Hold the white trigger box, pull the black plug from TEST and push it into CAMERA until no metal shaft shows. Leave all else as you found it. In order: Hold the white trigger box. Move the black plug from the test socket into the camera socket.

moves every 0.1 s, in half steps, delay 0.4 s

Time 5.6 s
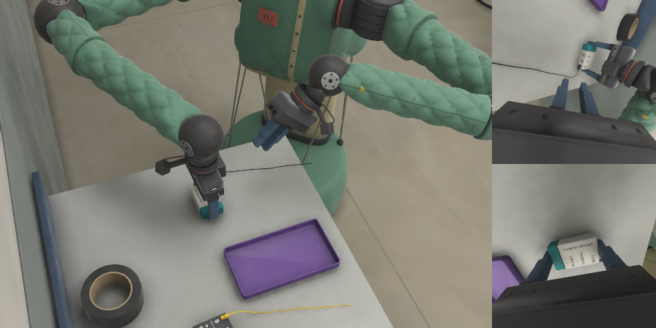C550 R486764441502600501459500591079e398708534 L515742463436571471435429471022e673725470

R511488509523500450500e493572498 L452506482
R511492509520500453500 L454504482
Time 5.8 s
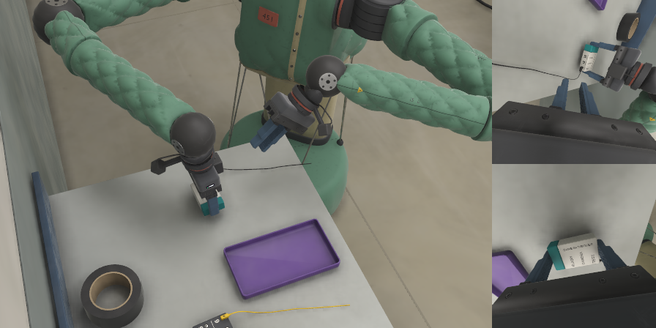C550 R486761442512599505459500591079e397711535 L513742462436571471435429471022e671725469

R511492509518500458500 L456506483
R508494506512500473500 L462506487
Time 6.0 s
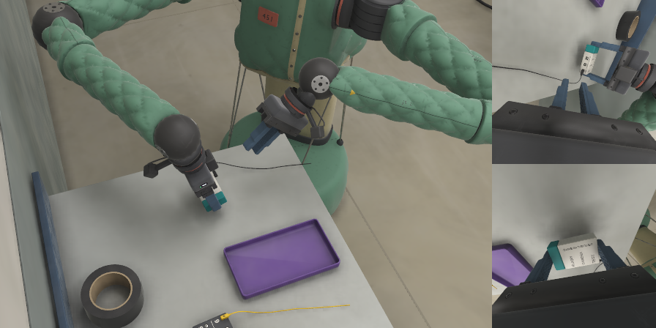C550 R488757443529595513459500591079e395717535 L509743461436571471435429471022e667726466

R504496505506500485500 L472504491
L484500495
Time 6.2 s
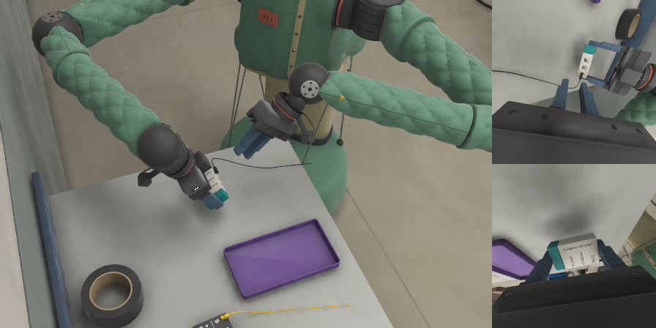C550 R489756443547586521459500591079e393724536 L503744458436571471435429471022e662726464

L492500501e490500495
hold
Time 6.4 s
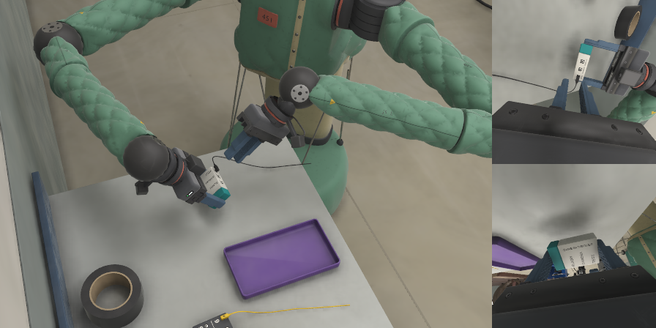C550 R491756444560576527459500591079e392731536 L498745456436571471435429471022e657727461

R499496503
hold
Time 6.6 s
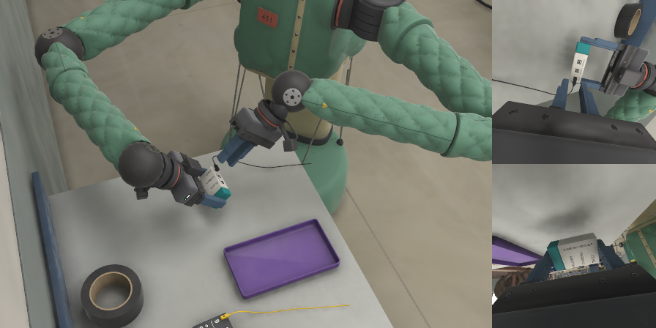C550 R491756444564571529459500591079e392734536 L495746455436571471435429471022e654727460

hold
hold
